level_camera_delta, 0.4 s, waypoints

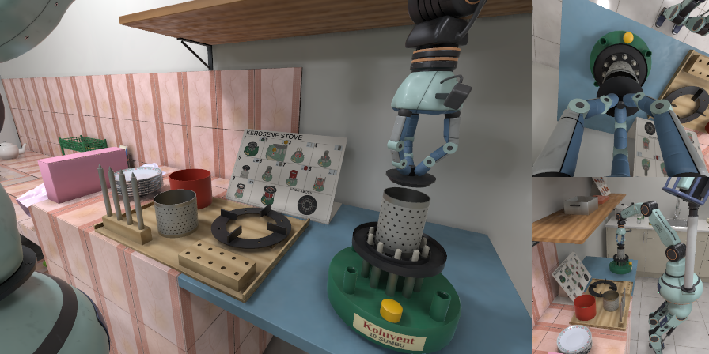R 250 115 410, 0 100 0, -77 0 64, 9, tips 0 -12 146, 10 7 146, -11 6 145. Base. Camera 406, 0 32 95, 100 -1 0

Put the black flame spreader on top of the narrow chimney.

R500521499500500500491t500510495i486494493m513492492 B500500500
